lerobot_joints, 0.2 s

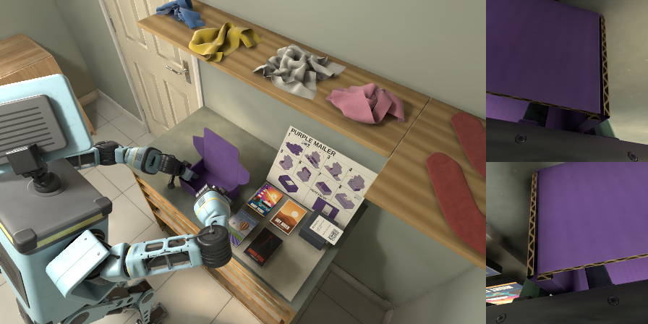R joints 120 45 -123 105 53 -50 78, 580 -257 866, 52 0 -86, 0 100 0, 32. L joints 83 5 -74 83 29 -87 70, 579 -31 869, 53 -1 -85, 0 100 -1, 32. Torso joints 439. Base. Camera 103 -748 2015, 47 40 -79, 65 -76 1
{"right_j1.pos": 120.1, "right_j2.pos": 45.4, "right_j3.pos": -122.8, "right_j4.pos": 104.7, "right_j5.pos": 52.8, "right_j6.pos": -50.3, "right_j7.pos": 78.4, "right_grip.pos": 29, "left_j1.pos": 83.2, "left_j2.pos": 5.1, "left_j3.pos": -73.6, "left_j4.pos": 83.4, "left_j5.pos": 28.9, "left_j6.pos": -87.1, "left_j7.pos": 70.0, "left_grip.pos": 29, "t1.pos": 439.1, "forward.pos": 0.0, "left.pos": 0.0, "turn_left.pos": 0.0}

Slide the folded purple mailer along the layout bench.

{"right_j1.pos": 122.2, "right_j2.pos": 47.7, "right_j3.pos": -122.2, "right_j4.pos": 109.2, "right_j5.pos": 52.6, "right_j6.pos": -52.8, "right_j7.pos": 79.1, "right_grip.pos": 29, "left_j1.pos": 83.9, "left_j2.pos": 5.8, "left_j3.pos": -72.6, "left_j4.pos": 87.8, "left_j5.pos": 29.6, "left_j6.pos": -91.0, "left_j7.pos": 70.9, "left_grip.pos": 29, "t1.pos": 439.2, "forward.pos": -0.1, "left.pos": 0.0, "turn_left.pos": 0.0}
